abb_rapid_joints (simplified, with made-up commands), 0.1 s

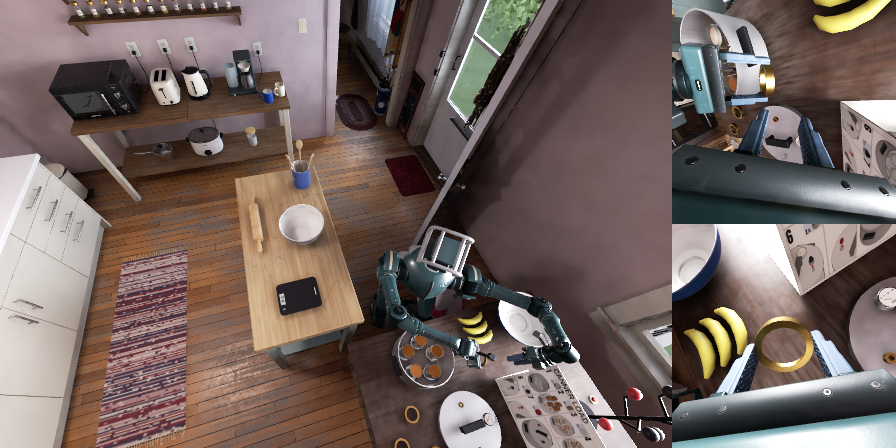R joints 110 -7 -88 69 119 -59 -17, 419 241 161, -2 62 -79, 100 3 0, 67. L joints 126 69 -90 83 -52 105 27, 421 350 254, 12 -50 -86, 8 87 -49, 38. Torso joints 208. Base. Camera 744 -439 1565, -55 -6 -83, -18 98 4
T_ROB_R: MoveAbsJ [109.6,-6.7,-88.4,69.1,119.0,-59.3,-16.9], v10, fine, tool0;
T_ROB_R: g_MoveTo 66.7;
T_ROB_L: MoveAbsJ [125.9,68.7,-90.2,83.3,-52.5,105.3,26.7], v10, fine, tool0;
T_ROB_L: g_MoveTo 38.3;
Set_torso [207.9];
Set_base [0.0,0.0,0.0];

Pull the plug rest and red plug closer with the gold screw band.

T_ROB_R: g_MoveTo 57.2;
T_ROB_L: MoveAbsJ [132.4,66.4,-90.4,76.3,-62.3,113.2,26.9], v400, fine, tool0;
Set_base [-0.1,0.0,0.0];
